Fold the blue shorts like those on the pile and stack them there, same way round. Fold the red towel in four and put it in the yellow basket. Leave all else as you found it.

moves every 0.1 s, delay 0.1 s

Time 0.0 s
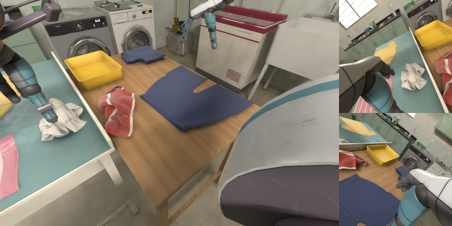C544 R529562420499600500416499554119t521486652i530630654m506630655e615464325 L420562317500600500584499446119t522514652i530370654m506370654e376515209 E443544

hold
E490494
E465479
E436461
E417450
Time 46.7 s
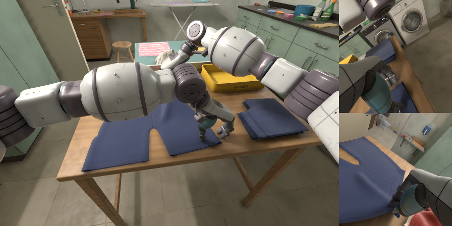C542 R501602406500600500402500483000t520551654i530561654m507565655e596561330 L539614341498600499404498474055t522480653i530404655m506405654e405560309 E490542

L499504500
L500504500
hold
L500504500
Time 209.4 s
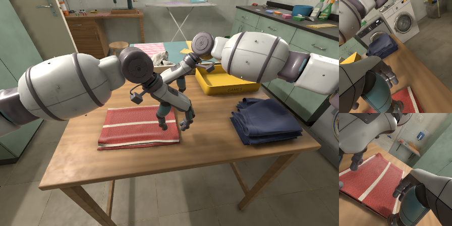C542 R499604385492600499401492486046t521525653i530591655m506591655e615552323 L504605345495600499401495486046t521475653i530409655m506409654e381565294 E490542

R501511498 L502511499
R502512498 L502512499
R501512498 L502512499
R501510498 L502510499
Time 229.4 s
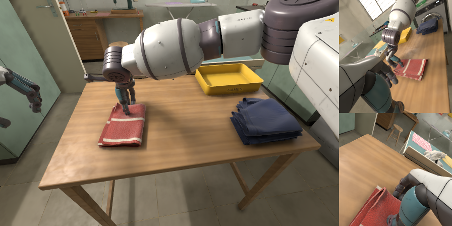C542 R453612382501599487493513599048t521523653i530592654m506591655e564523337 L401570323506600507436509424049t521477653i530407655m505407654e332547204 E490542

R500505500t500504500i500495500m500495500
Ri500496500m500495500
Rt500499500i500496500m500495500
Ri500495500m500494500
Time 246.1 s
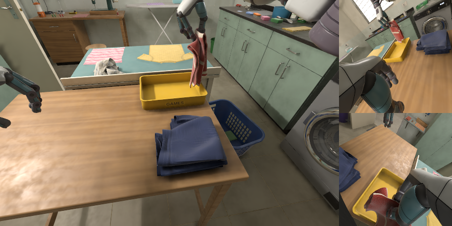C542 R524549418525597504404525484004t529535653i529561654m504557653e588518332 L401570323506600507436509424049t521477653i530407655m505407654e332546203 E490542

hold
hold
hold
hold
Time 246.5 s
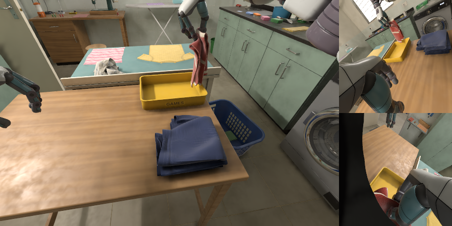C542 R525549419526597505405526483004t529535653i529561654m504557653e588518332 L402570323506600507436509424049t521477653i530407655m505407654e332546203 E490542

hold
R500500500
hold
hold
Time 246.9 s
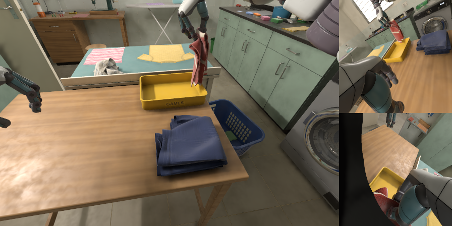C542 R525549419526597505405526483004t529535653i529561654m504557653e588518332 L401570323506600507436509424049t521477653i530407655m505407654e332546203 E490542

hold
hold
hold
hold
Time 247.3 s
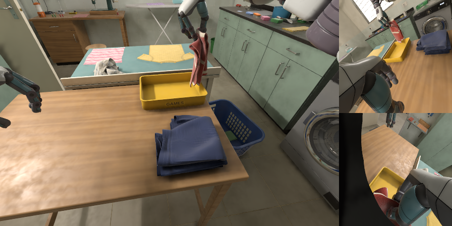C542 R525549419526597505405526483004t529535653i529561654m504557653e588518332 L401570323506600507436509424049t521477653i530407655m505407654e332546203 E490542

hold
hold
hold
hold
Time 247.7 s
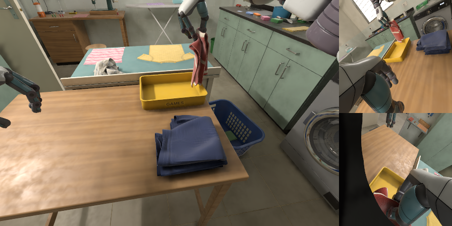C542 R525549419526597505405526483004t529535653i529561654m504557653e588518332 L401570323506600507436509424049t521477653i530407655m505407654e332546203 E490542

hold
hold
hold
hold
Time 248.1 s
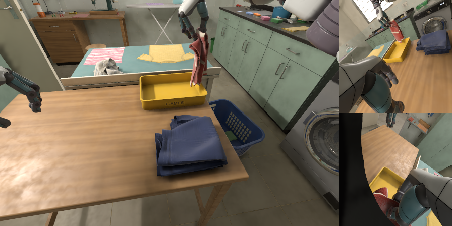C542 R525549419526597505405526483004t529535653i529561654m504557653e588518332 L401570323506600507436509424049t521477653i530407655m505407654e332546203 E490542

hold
hold
hold
hold
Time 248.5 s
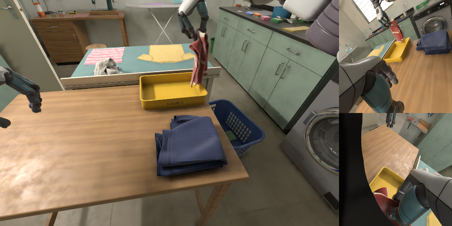C542 R525549419526597505405526483004t529535653i529561654m504557653e588518332 L401570323506600507436509424049t521477653i530407655m505407654e332546203 E490542

hold
hold
hold
hold
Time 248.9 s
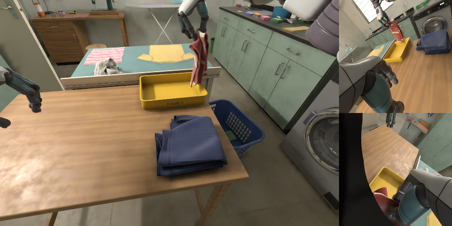C542 R525549419526597505405526483004t529535653i529561654m504557653e588518332 L401570323506600507436509424049t521477653i530407655m505407654e332546203 E490542

hold
hold
hold
hold
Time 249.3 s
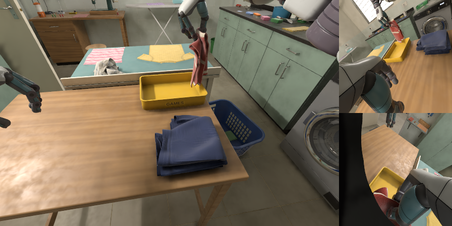C542 R525549419526597505405526483004t529535653i529561654m504557653e588518332 L401570323506600507436509424049t521477653i530407655m505407654e332546203 E490542

hold
hold
hold
hold
hold
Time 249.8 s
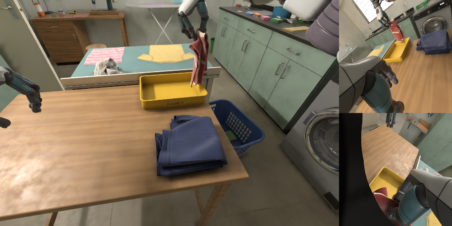C542 R525549419526597505405526483004t529535653i529561654m504557653e588518332 L401570323506600507436509424049t521477653i530407655m505407654e332546203 E490542

hold
R503498500
R506496501500500501500
R510494501
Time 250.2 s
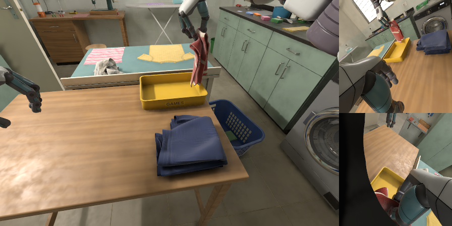C542 R526549419525597505405526483004t529535653i529561654m504557653e588518332 L402570323506600507436509424049t521477653i530407655m505407654e332546203 E490542

R514493501499500501500
R517493502499500502500
R518495503500500502500e507497498
R519498503500500502500e509499497
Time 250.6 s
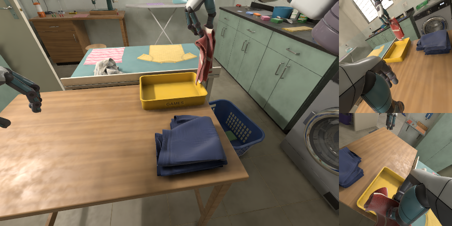C542 R532546420523597504404523483004t529535653i529561654m504557653e590518332 L402570323506600507436509424049t521477653i530407655m505407654e332546203 E490542

R519499502e508500498
R520504503499500501500e507503498
R518507503e507503497
R511512502500499498500
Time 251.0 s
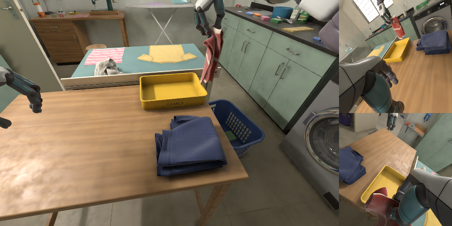C542 R540547421520598503404521483004t529535653i530561654m504557653e594518331 L401571323506600507436509424049t521477653i530407655m505407654e332546203 E490542

R502516500501500497500
R493514499501500496500
R489514498501500496500
R484510497501499497500
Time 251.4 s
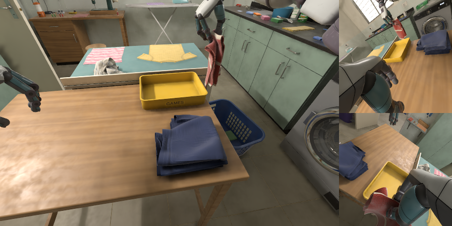C542 R541552421525597504405525483004t529535653i529561654m504557653e596519330 L401569323506600507436509424049t521477653i530407655m505407654e332546203 E490542

R483507497500499497500
R482505497500500497500
R480504497
R479502496501500498500e492496502
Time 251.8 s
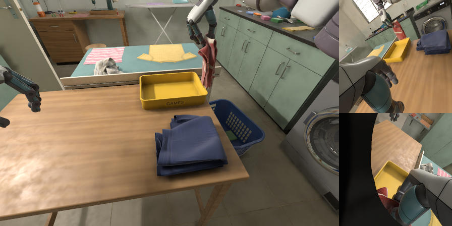C542 R533555420529596505406529483004t529534654i530561654m504557653e593520331 L402570323506600507436509424049t521477653i530407655m505407654e332546203 E490542

R478502496501500497500e491494502
R478502496
R479505496500500498500
R479503497500499498500
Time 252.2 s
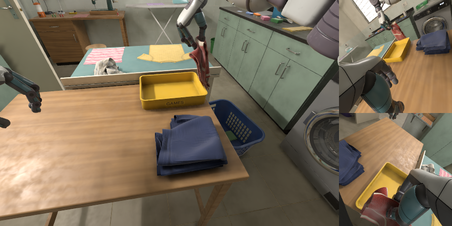C542 R524557418532595506407532484004t529534654i530561654m504557653e589520332 L402570323506600507436509424049t521477653i530407655m505407654e332546204 E490542

R481506497500500497500
R483507497501500497500
R482508497501500498500
R483509497500500498500
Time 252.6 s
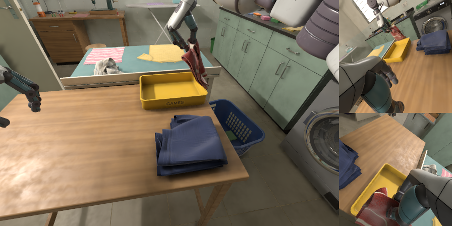C542 R516559417535593506408536484004t529534654i529561654m504557653e584520334 L402570323506600507436509424049t521477653i530407655m505407654e332546203 E490542

R483510497500500498500e489500503
R483511496500500498500e491501502
R483512496501499498500e492503502
R484515497501499497500e490505503
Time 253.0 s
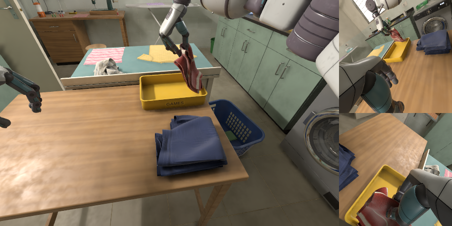C542 R508565415538592507409539484004t529534654i529561654m504557653e579522335 L402570323506600507436509424049t521477653i530407655m505407654e332546204 E490542

R485513498e489501503
R485513497500500498500e490503502 Le500497499
R486512497
R487516497500500499500
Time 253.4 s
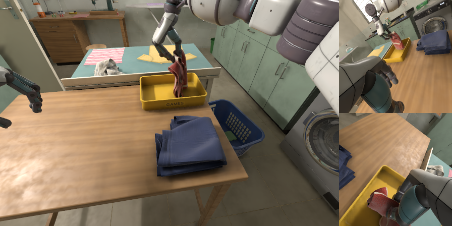C542 R502571414541591507410542484004t529534654i530561654m504557653e575523336 L401571323506600507436509424049t521477653i530407655m505407654e332546203 E490542

R487512499
R488515498
R488516498
R489517498
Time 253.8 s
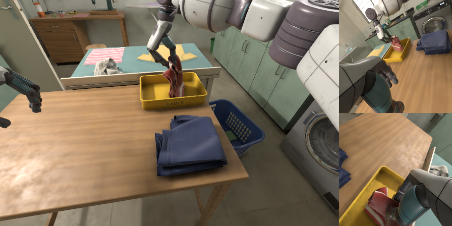C542 R497577413541591507411542484004t529534654i530561654m504557653e572526337 L401570323506600507436509424049t521477653i530407655m505407654e332546203 E490542

R489516498
R489516498e494504501
R488517497
R489516498500500501500
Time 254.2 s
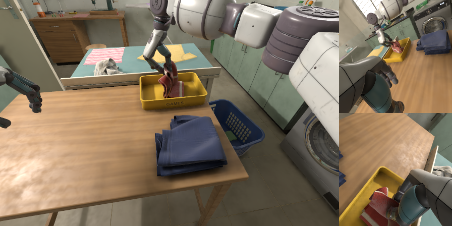C542 R491585412541591507411542484004t529534654i530561654m504557653e569530338 L401571323506600507436509424049t521477653i530407655m505407654e332546203 E490542

R490516498500500502500
R491515499500500503500
R491516498499500504500
R491515498499500504500
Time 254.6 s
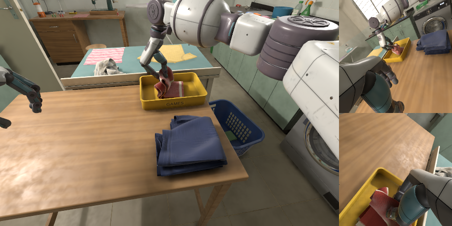C542 R487591412538592507409539484004t529534654i530561654m504557653e568534338 L401571323506600507436509424049t521477653i530407655m505407654e332546203 E490542

R492513499500500503500
R494510499500500502500
R497506499500500502500
hold
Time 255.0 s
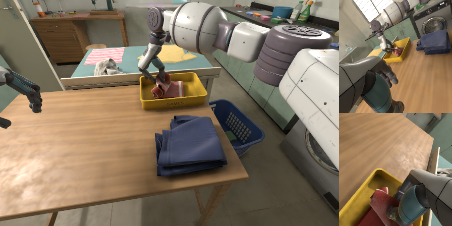C542 R484597411535594506408535484004t529534654i530561654m504557653e568538338 L401571323506600507436509424049t521477653i530407655m505407654e332546203 E490542

R500501500
hold
hold
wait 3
R500497500
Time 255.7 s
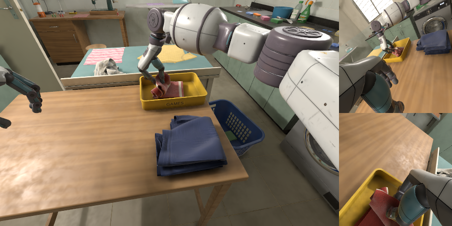C542 R484597411534594506407534484004t529534654i530561654m504557653e568539338 L401571323506600507436509424049t521477653i530407655m505407654e332546203 E490542

R501494500
R501490500e499492501
R502487500499500500500e499490500
R502483501
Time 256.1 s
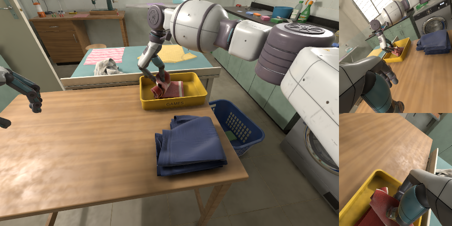C542 R484594411534594506407534484004t529534654i530561654m504557653e568537338 L401570323506600507436509424049t521477653i530407655m505407654e332546203 E490542

R503482501
R504482500500499500500
R505482501
R506483501
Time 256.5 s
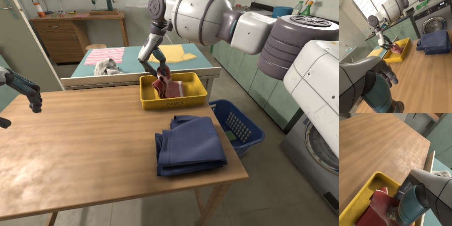C542 R485586411533594506407534483004t529534654i530561654m504557653e569534338 L401571323506600507436509424049t521477653i530407655m505407654e332546203 E490542

R506483501
R506484501499500500500
R506484501e502490498
R507484501500500501500e506491498
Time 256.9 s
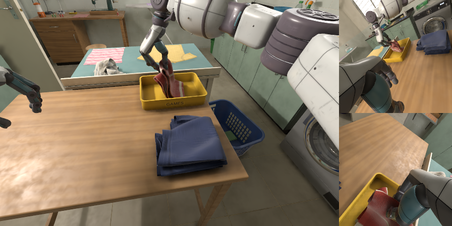C542 R488579412533594505407534483004t529534654i530561654m504557653e570531338 L401571323506600507436509424049t521477653i530407655m505407654e332546203 E490542

R509482501e506492499
R510484501499500501500e507494497
R510483502499500502500e506493498
R512484503e507494497
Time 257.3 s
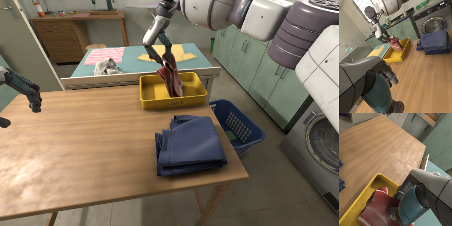C542 R492572412531595505407532483004t529534654i530561654m504557653e572527337 L401570323506600507436509424049t521477653i530407655m505407654e332546203 E490542

R513484503500500501500e508494497
R513486502500500502500e509495498
R513487502
R514489503499500501500
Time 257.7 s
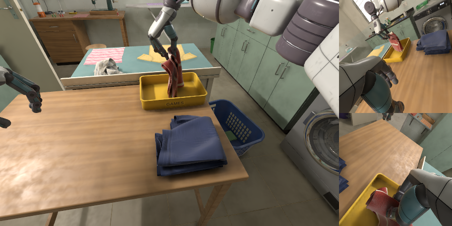C542 R497565413529596505406529483004t529535654i530561655m504557653e576524336 L401570323506600507436509424049t521477653i530407655m505407654e332546203 E490542

R515490503499500501500
R515492503500500501500
R515493502500500501500
R516494502
